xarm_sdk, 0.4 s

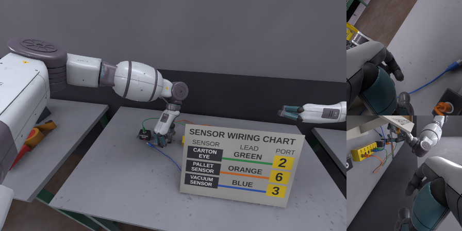R 754 -310 253, 74 38 -55, -35 92 17, 15, tips 24 34 133, 26 83 136, 8 54 93. L 580 172 90, -3 -20 -98, 95 -30 3, 15, tips 24 -33 133, 26 -83 135, 9 -54 93. Base. Head 16 41. Camera 172 23 645, 72 21 -66, 28 -96 0
right.set_servo_cartesian([753.5, -310.4, 253.3, 163.0, 54.6, -173.1])
right.set_gripper_position(105)
right.move_thumb(24.1, 33.6, 133.2)
right.move_index(25.8, 83.0, 135.8)
right.move_middle(8.3, 54.4, 92.8)
left.set_servo_cartesian([580.3, 171.6, 90.4, 178.1, 11.4, 72.1])
left.set_gripper_position(105)
left.move_thumb(24.0, -33.4, 133.2)
left.move_index(25.8, -82.6, 135.4)
left.move_middle(9.0, -54.3, 93.3)
base.move(0.0, 0.0, 0.0)
head.move(16.3, 41.3)

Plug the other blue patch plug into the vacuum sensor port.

right.set_servo_cartesian([753.0, -310.2, 253.5, 163.1, 54.6, -173.1])
right.set_gripper_position(107)
right.move_thumb(24.1, 33.4, 133.3)
right.move_index(25.9, 83.0, 135.7)
right.move_middle(8.2, 54.5, 92.8)
left.set_servo_cartesian([564.3, 212.7, 49.7, 180.0, 1.0, 68.9])
left.set_gripper_position(104)
left.move_thumb(24.0, -33.2, 133.2)
left.move_index(25.9, -82.2, 135.3)
left.move_middle(9.0, -54.3, 93.4)
